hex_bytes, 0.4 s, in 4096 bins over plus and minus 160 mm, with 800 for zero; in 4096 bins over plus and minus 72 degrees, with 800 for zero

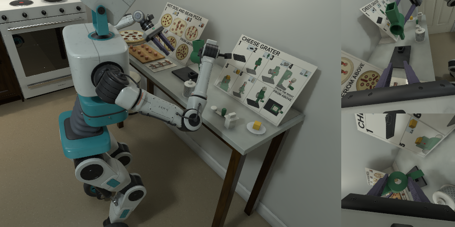R 205 565 1205, 8 51 86, -23 85 -48, 70. L 25 618 1389, 70 59 -40, -59 18 -79, 39. Base. Camera 737, 3 61 79, 100 -5 0

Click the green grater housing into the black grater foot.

6D07769718D77648EA880800800800800800800B11800800800
